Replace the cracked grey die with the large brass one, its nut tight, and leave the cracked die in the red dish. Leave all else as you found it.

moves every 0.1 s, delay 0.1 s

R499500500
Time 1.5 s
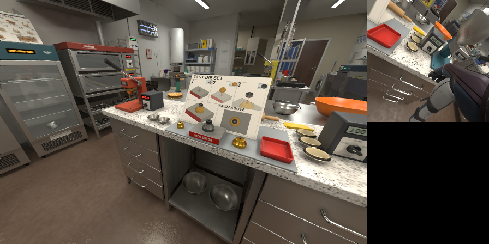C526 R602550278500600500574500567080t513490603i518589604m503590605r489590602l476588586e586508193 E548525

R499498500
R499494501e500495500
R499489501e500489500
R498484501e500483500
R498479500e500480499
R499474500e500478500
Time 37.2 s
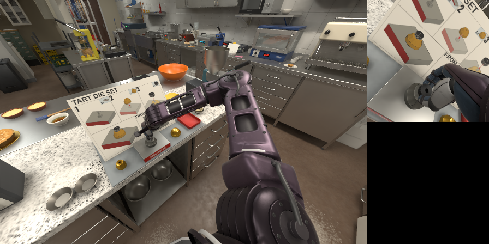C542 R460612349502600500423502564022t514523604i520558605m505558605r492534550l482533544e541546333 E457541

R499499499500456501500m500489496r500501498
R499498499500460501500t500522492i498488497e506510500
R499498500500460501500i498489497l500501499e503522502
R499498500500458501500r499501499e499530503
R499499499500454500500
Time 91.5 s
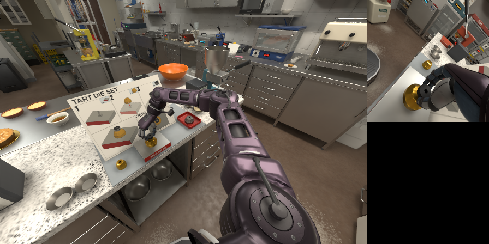C542 R461612350500600499424500435025t514520604i520559605m505557605r492533555l482533550e533559335 E457541

R501499498501545499500t501526490i499489497m500488495l501500498
R500499498501552499500t501520494i499492498m499490497r500500498l501500498
R500499498501551500500t503522492i498490497m499488495r500500498l501501498
R500499498501548501500t505527489i498488496m499486494r500500498e518484495
R500499498500546501500m500486494r500500498l500500498
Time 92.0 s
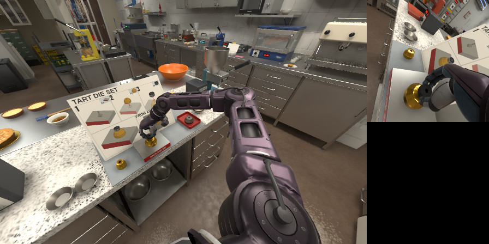C542 R460612350502600500400502501022t512523604i520557605m505557605r492534552l483533547e544556333 E457541

R499499498500546501500t505526490r500500498l500500498
R499499498500550500500t504525490r500500498
R499499498501555500500t504524491i498489497m500487495r500501498l500501498
R499499499501559500500t504523491m500488495r500501498
R499499499501561500500i498490497e457493506
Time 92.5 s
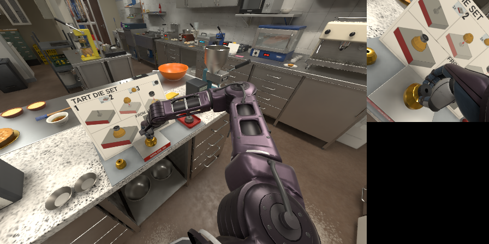C542 R460611350501600500434501575022t513523604i520557605m505557605r492534549l482534544e543552333 E457541

R498500498500562500500t503523492r500501499l500501499e442471502
R498500498500562499500e430449493
R500499499501562499500e425445483
R500499500501562498500t504520493i499491498m499489496e428456476
R500498500501546499500t502510498i499496499m500495499e448473479
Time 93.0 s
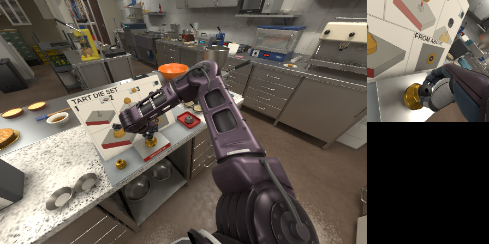C542 R460612350500600500540500592022t512523604i520557605m505557605r492535547l482535543e509534330 E457541

Rt499500500i500501500m500501500e473486487
R501499499
Rt501501500
hold
hold
R500499499500477499500t500498499i500504500m500504500
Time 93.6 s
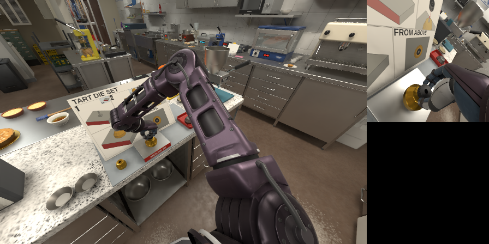C542 R461612350500600500557500582026t512520604i520559605m505558605r492535547l482535543e503530326 E457541

R500499499499454499500i500505500
R501500498499441500500t501498499i500502500m500504500e552504513
R501500497499439501500i500498500m500501500e567524518
R500500497499439501500t500498500i500498500m500499500r500500501l500499502e573539517
R500499499500439501500m500499500r500498503l500499503e571543510
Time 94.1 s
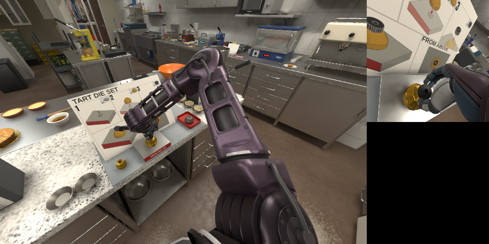C542 R460612350501600499481501598031t512518603i520561605m505563605r492535547l482535543e527536333 E457541

R500498500501441501500t500499501i500501500r500499505e558535502
R500499499500443501500l501499504
R500499499500448501500i500501501r500499503
R499498500500455501500r500500502l500499503
R499498500500460501500r500500502e509514500
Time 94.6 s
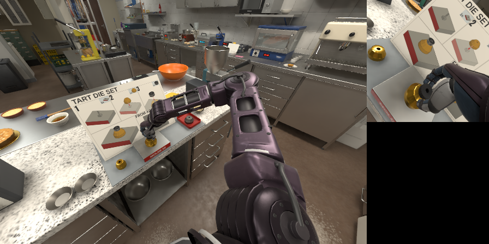C542 R460612349502600500409502542033t512516604i520562605m505562605r492533553l482533548e544544332 E457541

R499499500499460501500e505526502
R500500500499456501500r500500502l500500501e498536504
R500499500500454501500t500505500i500494499m500496500
R500499498500448500500
R499499498500446501500t500505500i500495500m500496500
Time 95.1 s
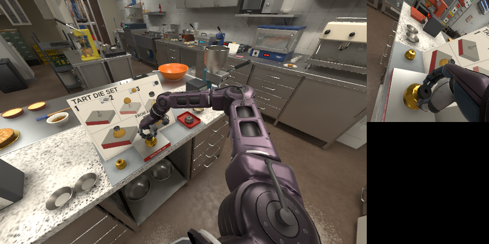C542 R460611350501600500402501480031t512517604i520561605m505561605r492534555l482533550e543555334 E457541

R499499498499461501500t500502500i499499500m500499500
R499500498500486501500t501514496i499495498m500495498r500500498l501500499
R500500499501519499500t501526491i498489497m500490496l501500498
R500500499501543499500t502531487i499486496m500487495r500500497
R500499499501553499500t501526490i499488497m500489496l501500498
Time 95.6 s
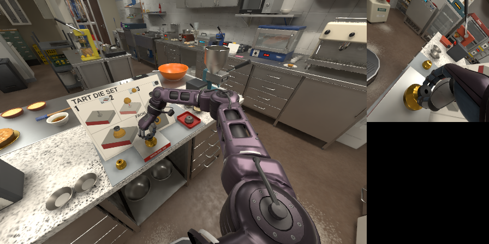C542 R460612350501600499419500442023t514522604i520557605m505557604r492534554l482533549e535559335 E457541

R500500499501551500500t502528489i498486496m499486495r500500498l500500498e527484494
R499500499501548500500t503529488i497485495m499485494r500500498l500500498
R500500498500546501500t503527490i498487496m499486495r500500498l500500498
R500500499500546501500t502524491i498488496m500488495r500500498
R500500499500549500500t502522492i499489497m500489496r500500498l500501498
